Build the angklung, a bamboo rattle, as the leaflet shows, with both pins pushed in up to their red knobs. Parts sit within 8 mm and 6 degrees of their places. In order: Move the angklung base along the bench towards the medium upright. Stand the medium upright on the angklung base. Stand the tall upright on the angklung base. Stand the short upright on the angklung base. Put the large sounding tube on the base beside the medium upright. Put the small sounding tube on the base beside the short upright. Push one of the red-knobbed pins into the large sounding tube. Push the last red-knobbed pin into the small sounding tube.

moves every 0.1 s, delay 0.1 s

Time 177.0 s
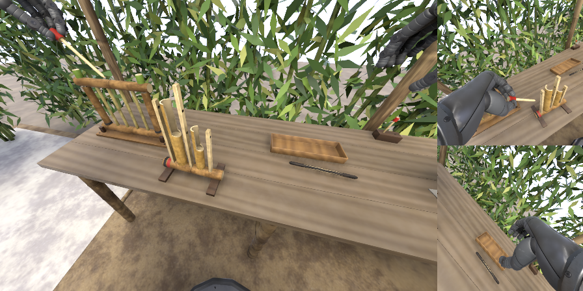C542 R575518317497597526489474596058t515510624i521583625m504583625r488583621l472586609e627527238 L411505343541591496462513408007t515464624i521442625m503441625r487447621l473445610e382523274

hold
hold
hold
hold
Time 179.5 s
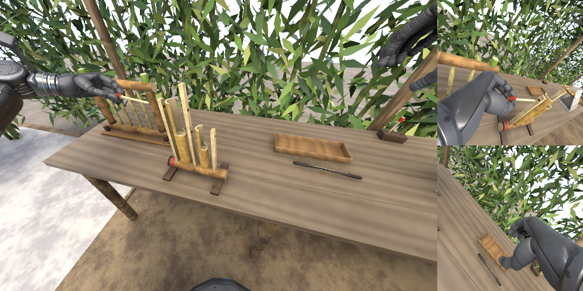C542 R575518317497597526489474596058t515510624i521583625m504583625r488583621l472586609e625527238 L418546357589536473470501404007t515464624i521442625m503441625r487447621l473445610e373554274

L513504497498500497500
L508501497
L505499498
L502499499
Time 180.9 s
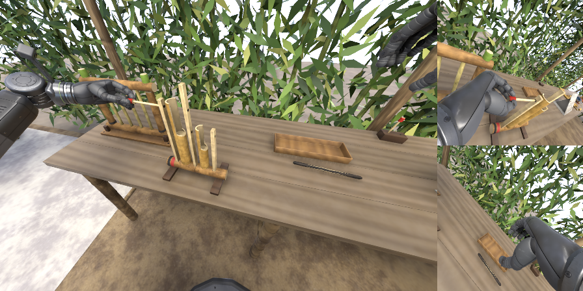C542 R575518317497597526489474596058t515510624i521583625m504583625r488583621l472586609e625527238 L426548356591532473471500404007t515464624i521442625m503441625r487447621l473445610e372558271

L506499497
hold
hold
hold
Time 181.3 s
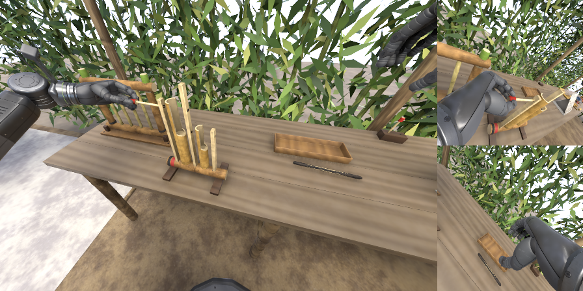C542 R575518317497597526489474596058t515510624i521583625m504583625r488583621l472586609e625527238 L428548355591532473471500404007t515464624i521442625m503441625r487447621l473445610e371558271

L501499499
L503499498
L506499497499500499500
L508499495
L511499495
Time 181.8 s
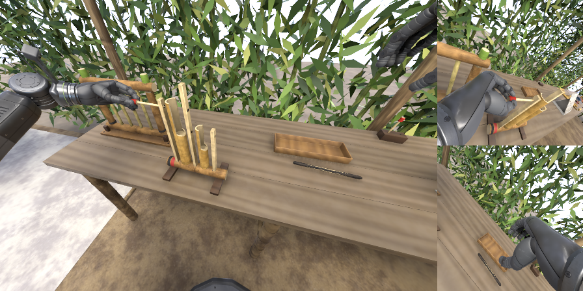C542 R575518317497597526489474596058t515510624i521583625m504583625r488583621l472586609e625527238 L429548355591531473471500404007t515464624i521442625m503441625r487447621l473445610e371558271

L513498494
L515498494
L515499494
L515499494
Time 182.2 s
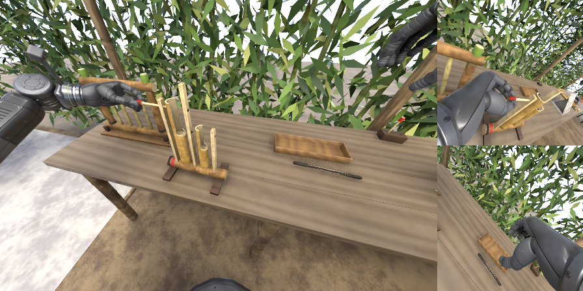C542 R575518317497597526489474596058t515510624i521583625m504583625r488583621l472586609e625527238 L434548353591531472471500404007t515464624i521442625m503441625r487447621l473445610e370559270

L515498494
L514498494
L512499495e499497499
L509500496
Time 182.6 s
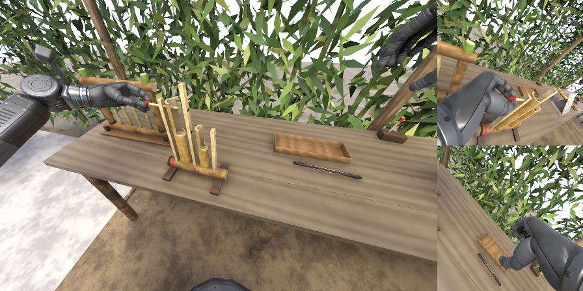C542 R575518317497597526489474596058t515510624i521583625m504583625r488583621l472586609e625527238 L440548351591531472471500404007t515464624i521442625m503441625r487447621l473445610e370559269

L505499498
L502498499
L501499499
hold
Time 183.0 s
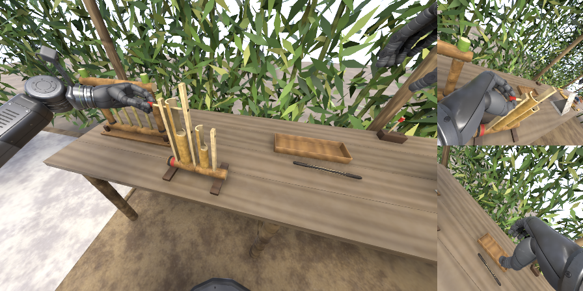C542 R575518317497597526489474596058t515510624i521583625m504583625r488583621l472586609e625527238 L442548350591531472471500404007t515464624i521442625m503441625r487447621l473445610e370559269

hold
L500498499
hold
L501498499
L503499498500501500500
L506499497
L508499497
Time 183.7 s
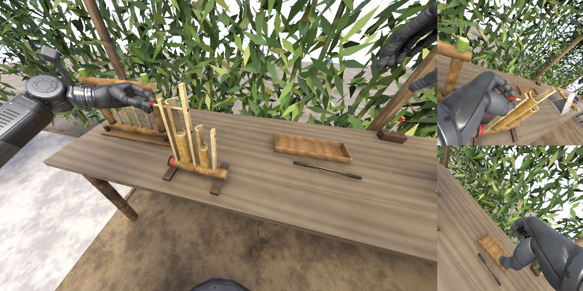C542 R575518317497597526489474596058t515510624i521583625m504583625r488583621l472586609e625527238 L443548350591531472470500404007t515464624i521442625m503441625r487447621l473445610e370559269

L509499496
L509499496
L508499496
L506499497
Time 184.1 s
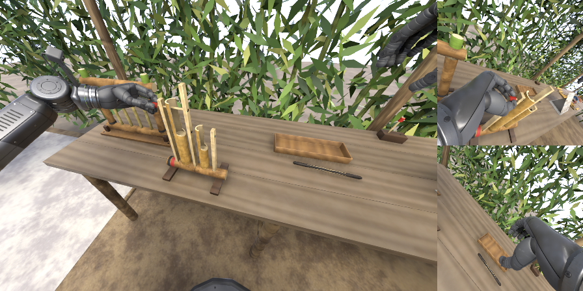C542 R575518317497597526489474596058t515510624i521583625m504583625r488583621l472586609e625527238 L447548349591531472470500404007t515464624i521442625m503441625r487447621l473445610e370559269

L504499498
L502499498
hold
hold
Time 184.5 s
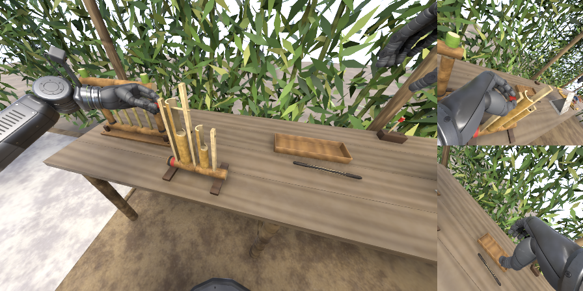C542 R575518317497597526489474596058t515510624i521583625m504583625r488583621l472586609e625527238 L448548348591531472470499405007t515464624i521442625m503441625r487447621l473445610e370559269

hold
Lt499495499i500502499m501503499
Lt499500500i500501500m500501500
Lt500501500i500499500m500499500r500499500l500499500
Lt500501500i500498500m500498500r500498500l500498500
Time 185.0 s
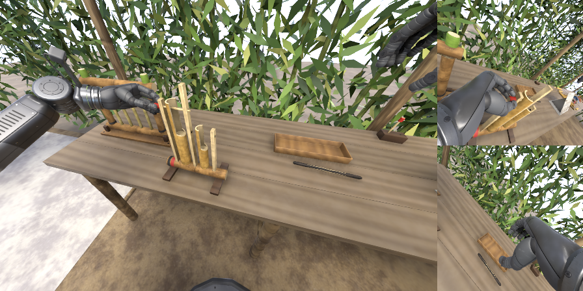C542 R575518317497597526489474596058t515510624i521583625m504583625r488583621l472586609e625527238 L448548348591531472470500404009t515465624i521442625m503441625r487447621l473445610e370559269

Lt500502500i500497500m500498500r500497500l500497500
Lt500502500i500497500m500497500r500496500l500496500
Lt500508500i500491501m500492500r500491500l500488500
Lt501509500i500491501m500492500r500486500l500490500
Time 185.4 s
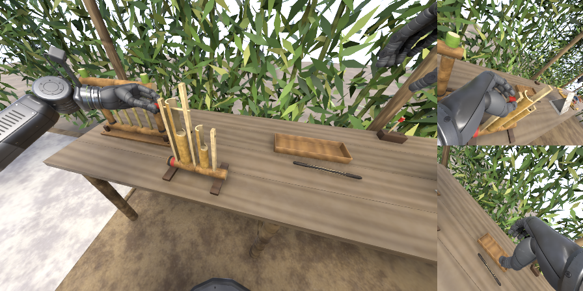C542 R575518317497597526489474596058t515510624i521583625m504583625r488583621l472586609e625527238 L448548348591531472470500404015t514468624i521439625m503437625r487443621l473441610e370559269

Li500493500r500490500l501492500
Lt500504500r500493500l500494499
hold
Lt500501500l499497500
